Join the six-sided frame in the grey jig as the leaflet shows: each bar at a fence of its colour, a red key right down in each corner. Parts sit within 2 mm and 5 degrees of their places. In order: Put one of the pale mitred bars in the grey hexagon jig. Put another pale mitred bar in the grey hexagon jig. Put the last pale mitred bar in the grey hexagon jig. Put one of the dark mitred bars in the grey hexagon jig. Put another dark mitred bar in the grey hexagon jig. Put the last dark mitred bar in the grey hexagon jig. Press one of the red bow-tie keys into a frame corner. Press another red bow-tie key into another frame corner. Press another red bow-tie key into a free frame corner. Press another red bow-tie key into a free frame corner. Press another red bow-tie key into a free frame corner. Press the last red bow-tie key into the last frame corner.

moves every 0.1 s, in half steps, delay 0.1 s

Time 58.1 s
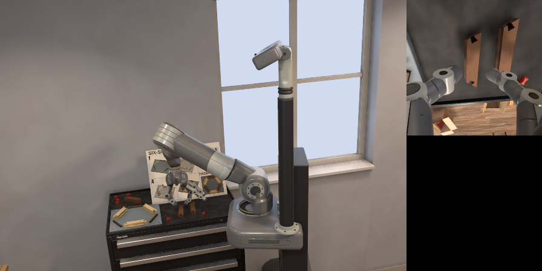C518 R455742712505600500600495505036t500470676i530624657m500528678r470624657e458626625

hold
R500504500
R500516500
R500528500
R498534502
R500532502
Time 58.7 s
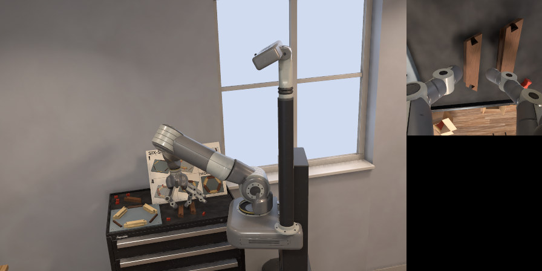C518 R455746712505600500600495505036t500470676i530624657m500528678r470624657e457628626

R500524500
R500514500
hold
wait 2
Rt500505500m500495500
hold
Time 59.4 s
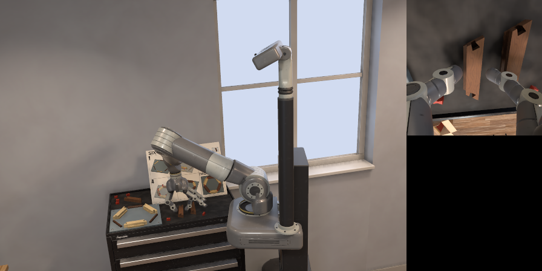C518 R455751712505600500600495505036t500470676i530624657m500528678r470624657e455631627

Rt500505500m500495500
Rt500505500m500495500
Rt500505500m500495500
Rt500505500m500495500
Rt500502500m500499500
